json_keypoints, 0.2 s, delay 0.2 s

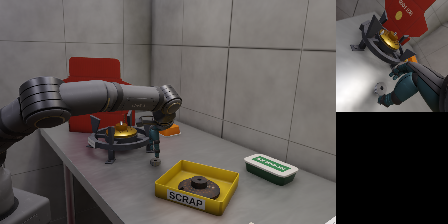R 424 -300 52, 0 0 -100, 82 58 0, 53, tips 12 6 105, 18 72 106, 3 72 106. Base. Camera -329 -651 386, 90 37 -24, 39 -92 3
{"arm": {"points": [423.9, -299.5, 171.9, 393.8, -320.8, 52.0, 453.4, -278.4, 51.8], "thumb": [12.4, 6.4, 104.9], "index": [17.9, 72.1, 105.7], "middle": [3.2, 72.3, 105.6]}, "base": [0.0, 0.0, 0.000]}

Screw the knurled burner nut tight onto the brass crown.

{"arm": {"points": [424.6, -299.4, 164.3, 394.9, -320.3, 44.4, 453.6, -278.5, 44.2], "thumb": [12.4, 7.4, 104.9], "index": [17.9, 71.1, 105.7], "middle": [3.3, 69.3, 105.6]}}
